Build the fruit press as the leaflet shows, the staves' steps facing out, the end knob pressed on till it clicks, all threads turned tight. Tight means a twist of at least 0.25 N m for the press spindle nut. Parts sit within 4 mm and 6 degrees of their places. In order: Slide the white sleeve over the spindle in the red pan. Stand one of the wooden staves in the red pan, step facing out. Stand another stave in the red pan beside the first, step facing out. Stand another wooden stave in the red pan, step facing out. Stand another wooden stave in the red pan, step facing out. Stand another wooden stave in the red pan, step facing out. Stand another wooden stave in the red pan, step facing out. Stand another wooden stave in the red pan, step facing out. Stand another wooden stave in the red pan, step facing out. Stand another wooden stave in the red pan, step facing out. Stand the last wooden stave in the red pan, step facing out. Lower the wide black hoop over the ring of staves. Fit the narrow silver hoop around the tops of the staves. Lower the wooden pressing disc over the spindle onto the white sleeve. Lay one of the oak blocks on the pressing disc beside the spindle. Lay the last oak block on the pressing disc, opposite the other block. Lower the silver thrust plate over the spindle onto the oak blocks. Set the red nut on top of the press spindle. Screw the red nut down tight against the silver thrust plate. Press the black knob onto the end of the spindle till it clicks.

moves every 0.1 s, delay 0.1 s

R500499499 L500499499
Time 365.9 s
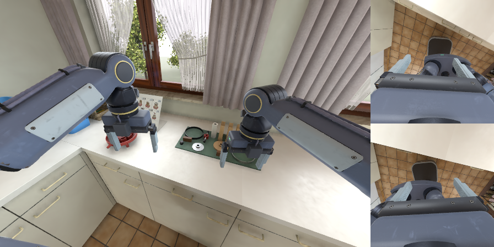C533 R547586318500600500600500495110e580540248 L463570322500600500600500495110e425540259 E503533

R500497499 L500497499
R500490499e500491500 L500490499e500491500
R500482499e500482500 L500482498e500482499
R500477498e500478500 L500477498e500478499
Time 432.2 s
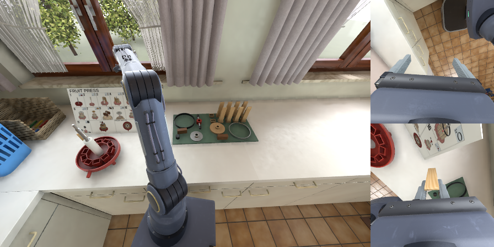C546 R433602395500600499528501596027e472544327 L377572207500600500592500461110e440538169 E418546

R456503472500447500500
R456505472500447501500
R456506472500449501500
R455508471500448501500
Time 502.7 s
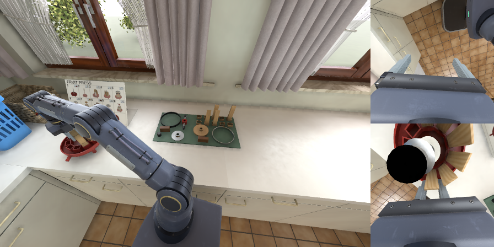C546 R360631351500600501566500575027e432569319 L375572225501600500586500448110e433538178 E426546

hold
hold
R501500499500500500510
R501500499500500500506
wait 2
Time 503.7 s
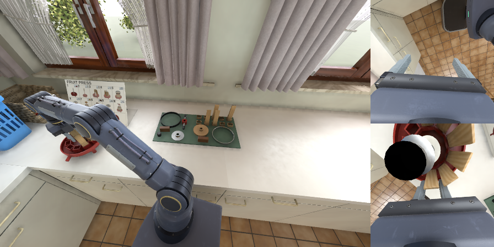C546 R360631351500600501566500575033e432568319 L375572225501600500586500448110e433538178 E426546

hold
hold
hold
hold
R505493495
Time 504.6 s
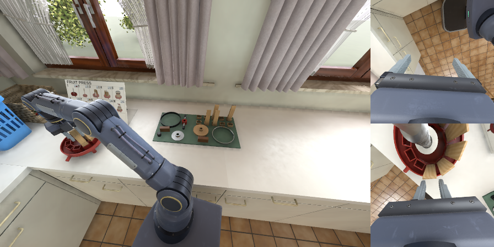C546 R364627349499600501567500575034e436563318 L375572225500600500586500448110e433538178 E426546

R533497524500508500500
R543500534499515500500
R552501540499523500500
R555501539500528500500
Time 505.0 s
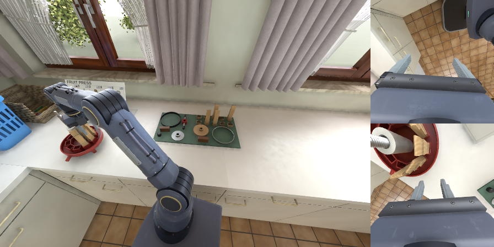C546 R379626360499600500578500562042e445556320 L375572225501600500586500448110e433538178 E426546

R558501539500531499500
R558502536500532499500
R559502535500534500500
R560502532500535500500
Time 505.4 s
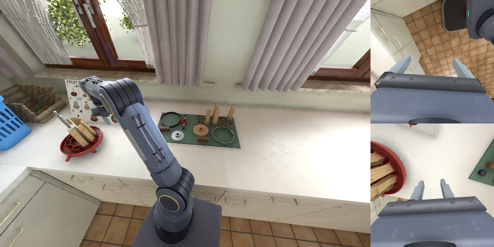C546 R403627376500600500598500521042e457550324 L375572225501600500586500448110e433538178 E426546

R559502529500535500500
R560502528501536499500
R562501527500538499500
R561501524500537500500
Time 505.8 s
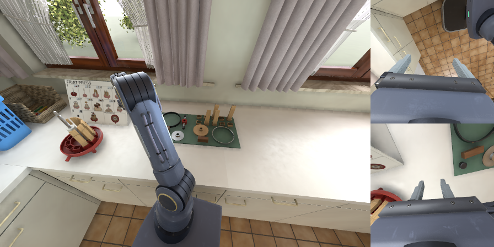C546 R429628389500600500595500467042e468546326 L375572225501600500586500448110e432538178 E426546

R561501522500537500500
R562501519500538500500
R563500518501539500500
R563499516501539500500
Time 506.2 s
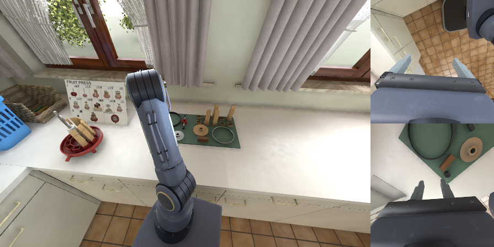C546 R455629399500600500562500421042e475545327 L375572225501600500586500448110e432538178 E426546

R563499515500539499500
R563499513500540499500
R563498512500540500500
R565497510500541500500
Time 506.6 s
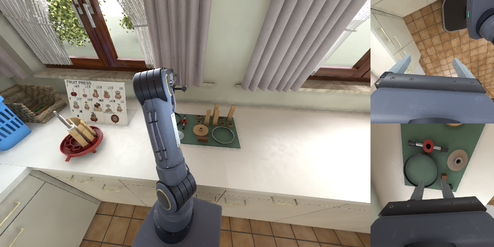C546 R482629405500600500507500400042e479545330 L374572225501600500586500448110e432538178 E426546

R564497509500540500500
R563496508500540500500
R565495509501542499500
R564494508501542499500
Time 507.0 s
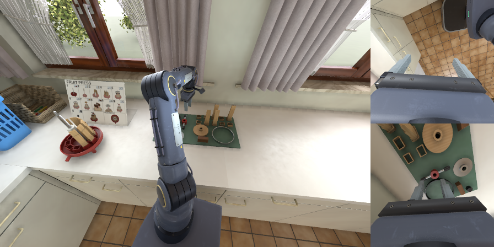C546 R509628410500600499448499414042e482550338 L374572225501600500586500448110e432538178 E426546

R562493508500541500500
R563491509500542500500
R562490512501542500500
R558489515501540499500
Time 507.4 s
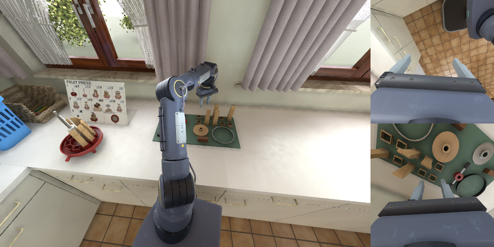C546 R536625414500600499408500461042e489560349 L374571225501600500586500448110e432538178 E426546

R550490516500535499500
R536494514500527500500
R521500511501516500500
R509505506501507500500
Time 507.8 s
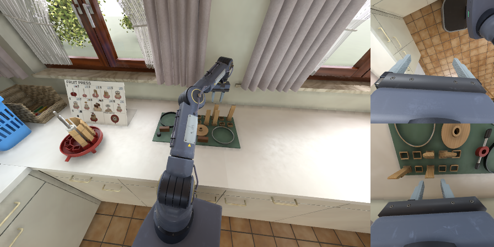C546 R554622420500600499400500506042e508575358 L374571225500600500586500448110e431538178 E426546

R503509501
R500507499
hold
hold
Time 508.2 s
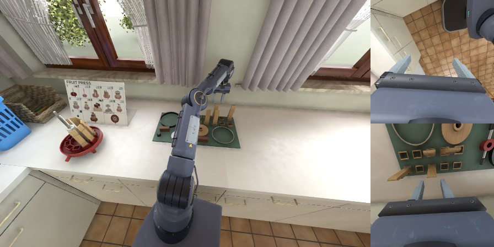C546 R555625422500600500401500510042e511578359 L374571225500600500586500448110e432538178 E426546

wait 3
R500499498
hold
hold
R500499499
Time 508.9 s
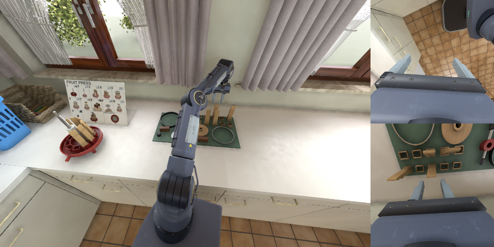C546 R555625422500600500400500510042e510578359 L374571225500600500586500448110e432538178 E426546

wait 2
R501508498
R501517498
R500526499500499500500
R500530499
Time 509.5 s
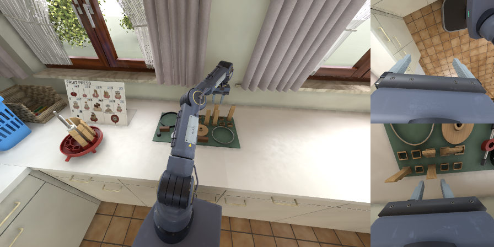C546 R555628422500600500400500510042e509578359 L374571225500600500586500448110e432538178 E426546

R500525499
R500516499
R501508498
hold
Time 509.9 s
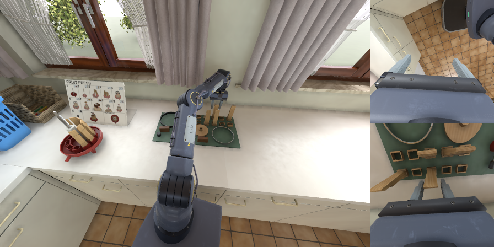C546 R555639422500600500400500509042e506580361 L374571225500600500586500448110e432538178 E426546

hold
R500499499500500500460
R500499499500500500460
R500499499500500500460
hold
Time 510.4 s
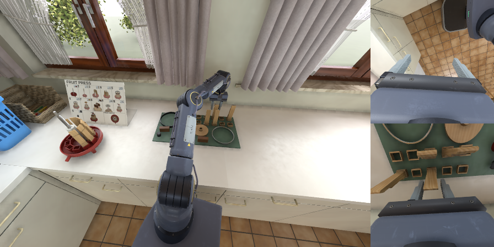C546 R555640422500600500400500509042e506580361 L374571225500600500586500448110e432538178 E426546

R501499498501500500465
hold
R501499499500500500500
hold
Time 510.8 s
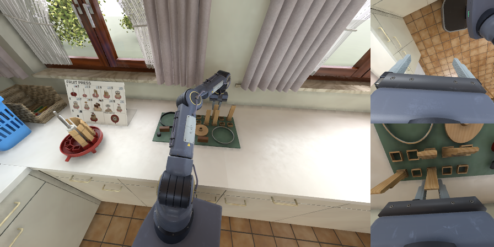C546 R555640422500600500400500509027e506580361 L374572225500600500586500448110e432538178 E426546

hold
hold
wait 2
R500490499
R500479498
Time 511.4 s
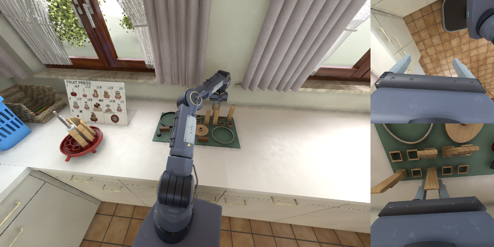C546 R555640422500600500400500509027e506580361 L374571225500600500586500448110e432538178 E426546

R501464495
R502450492
R500440485
R497436478
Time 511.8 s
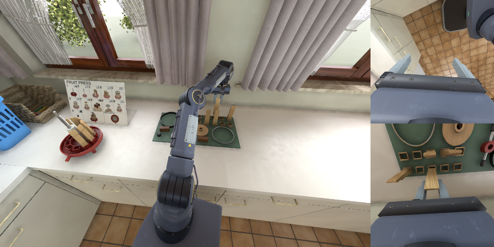C546 R555623420500600500400500509027e508576358 L374571225500600500586500448110e432538178 E426546

R490439474e492473484
R486447475e488476485
R487462481
R491477487
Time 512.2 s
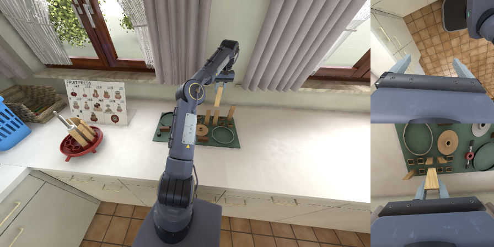C546 R551599410500600500400500509027e506565351 L374572225500600500586500448110e432538178 E426546

R496489493
hold
hold
hold
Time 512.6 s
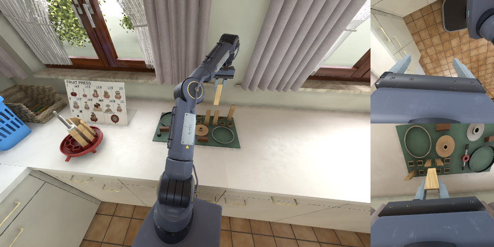C546 R549595408500600500400500509027e504561349 L374572225500600500586500448110e432538178 E426546

R500499498 B501500500
B510502500
B524504500
B538506500
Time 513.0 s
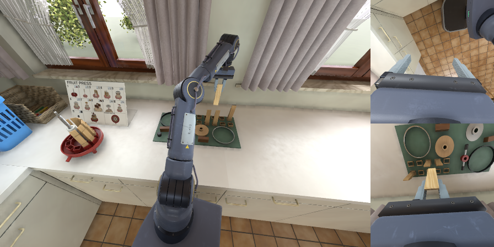C546 R548595408500600500400500509027e504561349 L374571225500600500586500448110e431538178 E426546

B544507500
B542507500
B529505501
hold
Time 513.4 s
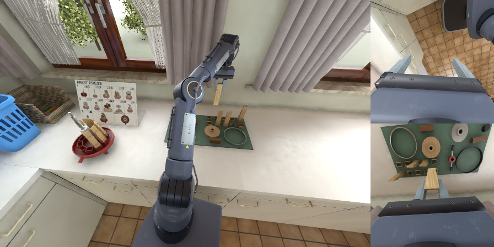C546 R549595408501600500400501509027e507561349 L374572225501600500586499448110e435538178 E426546

hold
hold
hold
hold
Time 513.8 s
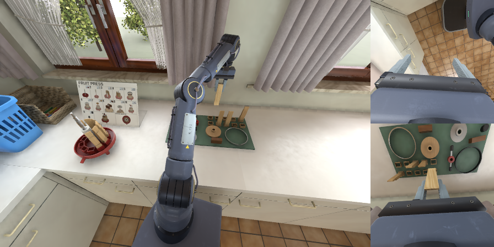C546 R549595408500600500400500509027e504561349 L375571225500600500586500448110e431538178 E426546

hold
hold
hold
hold
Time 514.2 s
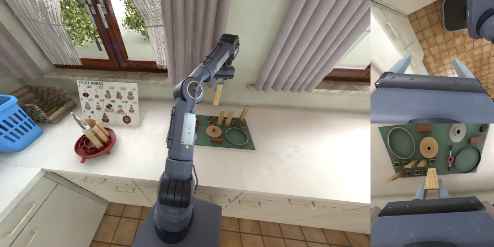C546 R549595408500600500400500509027e504561349 L374572225501600500586500448110e432538178 E426546

hold
R492500499500498500500
R481502501500495500500
R465503503500485500500
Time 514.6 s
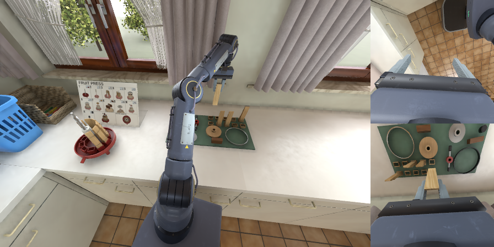C546 R546595408500600500400500507027e503561349 L374571225500600500586500448110e432538178 E426546

R452505504500474500500
R445506504500463500500
R444506503500455500500
R445506502500451500500
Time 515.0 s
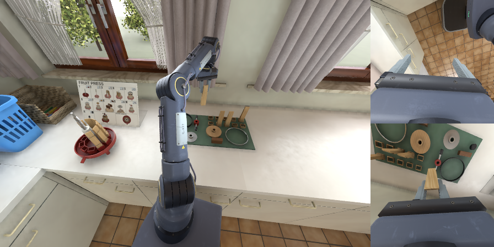C546 R526598411501600500407501464027e491554344 L374572225500600500586500448110e432538178 E426546

R446506501500450501500
R446506500500449501500
R446505498500449500500
R446505496500450500500
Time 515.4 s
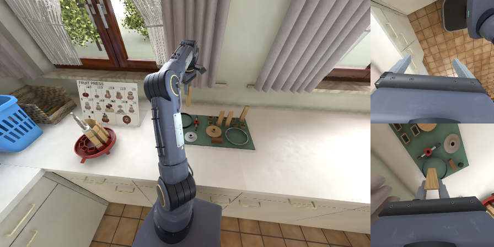C546 R502601412500600500456500410027e484549336 L374572225500600500586500448110e432538178 E426546

R444505494500450500500
R444505491500452500500
R442505487499452501500
R443505482499455501500
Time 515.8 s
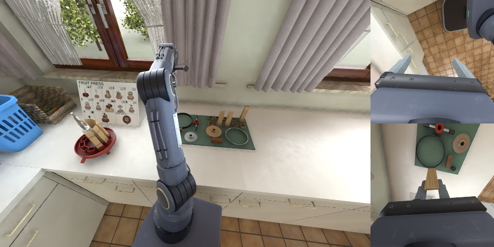C546 R478604409501600501529500404027e481545331 L374572225500600500586500448110e432538178 E426546

R443504478500458500500
R441504473500460500500
R443503468500463500500
R445503464500467501500
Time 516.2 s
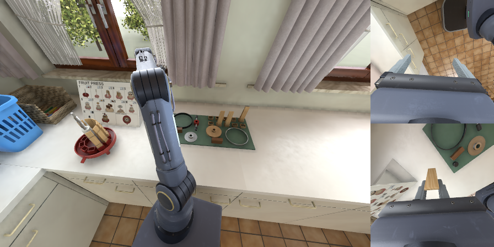C546 R453606400501600500579500439027e478543326 L375572225500600500586500448110e432538178 E426546

R446503459500470501500
R448503455500473500500
R451502452499476500500
R452502450499479501500
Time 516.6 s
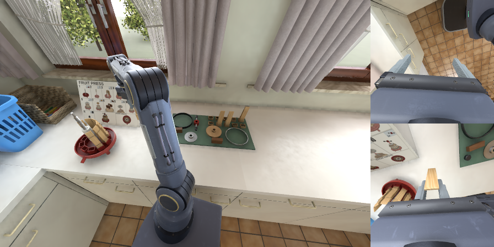C546 R430608382500600501598500478027e477540321 L375572225500600500586500448110e432538178 E426546

R453503449500482501500
R454503448500485500500
R454504448500487500500e479501487
R452505449500489500500
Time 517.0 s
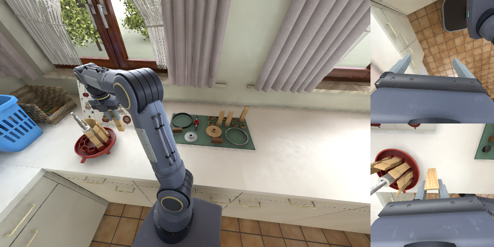C546 R409610361500600500600500503027e474539317 L375572225500600500586500448110e432538178 E426546

R450506451500490500500
R448508456499492500500
R447510462499493501500
R451511475500495501500
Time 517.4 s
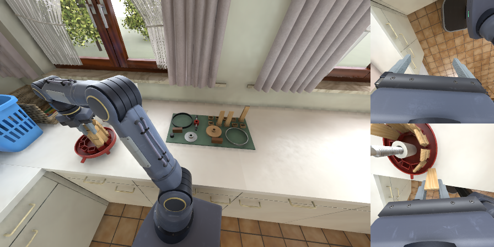C546 R387613342501600500599499517027e461542311 L375571225500600500586500448110e432538178 E426546

R461511489500497501500
R477511503
R489511512
R496510516
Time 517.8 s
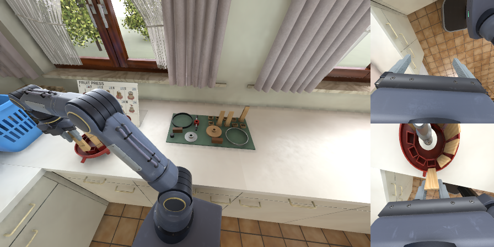C546 R373618338500600500598500521027e446550310 L375572225500600500586500448110e433538178 E426546

R499510514
R500509508
R501507502
R501503499
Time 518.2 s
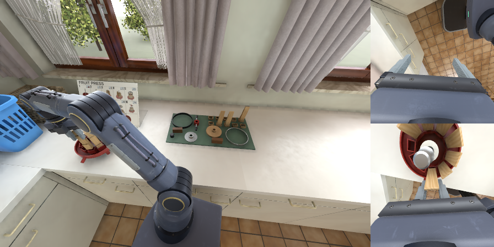C546 R372622343500600500598500521027e444553312 L375571225500600500586500448110e433538178 E426546

R501500499
hold
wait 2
R502500500501500500500
R502501500
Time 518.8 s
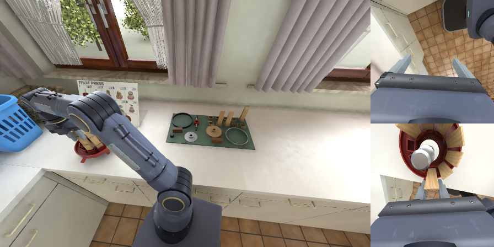C546 R372623343500600500598500521027e443553312 L375571225501600500586500448110e433538178 E426546

R502503500
R502507500
R501512499
R501514499
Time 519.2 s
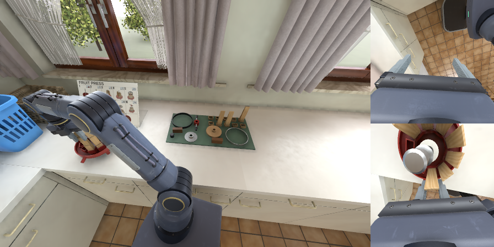C546 R372626343500600501598500521027e443553312 L375571225501600500586500448110e433538178 E426546

R501512500
R502509500
hold
hold
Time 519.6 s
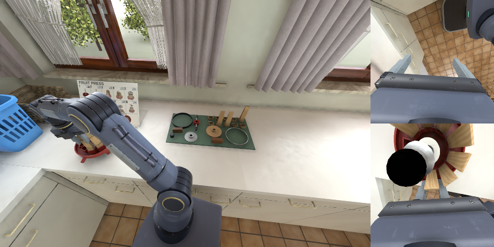C546 R372631343500600501598500521027e442554313 L375571225501600500586500448110e433538178 E426546

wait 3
R502500500
hold
hold
R502500500500500500510
R502500500500500500506
hold
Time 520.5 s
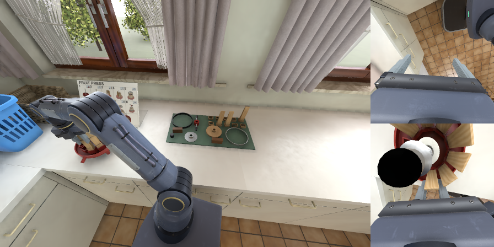C546 R372631343499600500598501521027e443554313 L375571225501600500586500448110e433538178 E426546

hold
hold
hold
hold
hold
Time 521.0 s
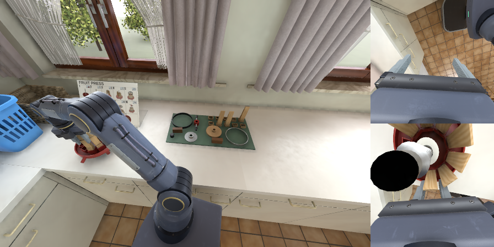C546 R372631343499600500598500521033e443554313 L375571225501600500586500448110e433538178 E426546

hold
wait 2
R502493494
R504486488500500500509
R507480483
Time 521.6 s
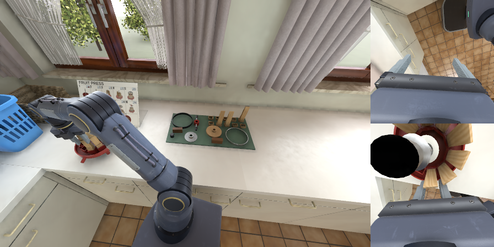C546 R373629342499600500598500521033e443553312 L375571225501600500586500448110e433538178 E426546

R511476483500501500500
R522475495500504500500
R533476511500508500500
R543480527500511500500
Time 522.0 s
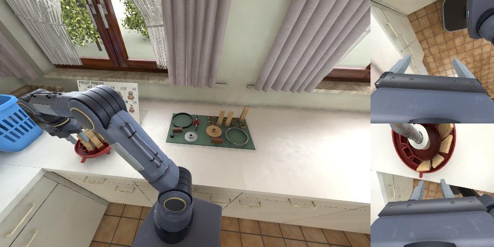C546 R379620338499600501599501517042e450547310 L375572225501600500586500448110e433538179 E426546

R549485538500514499500
R551491545500517499500
R550495546500518500500
R550498546500519500500
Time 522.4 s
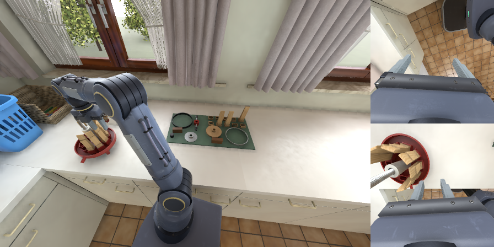C546 R399614355500600501600500495042e464541313 L375571225501600500586500448110e432538178 E426546

R551500547500521500500
R550502545500522500500
R552503544500523500500
R553504543500524500500
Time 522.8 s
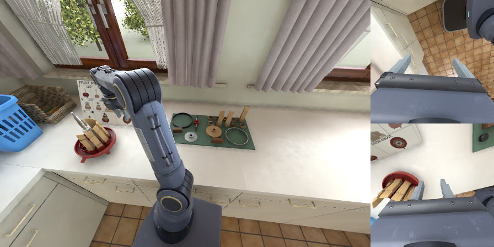C546 R421615375500600500593500464042e473540318 L375571225501600500586500448110e432538178 E426546

R554505542501526500500
R555506540501528499500
R556507536500528499500
R558507534500530500500
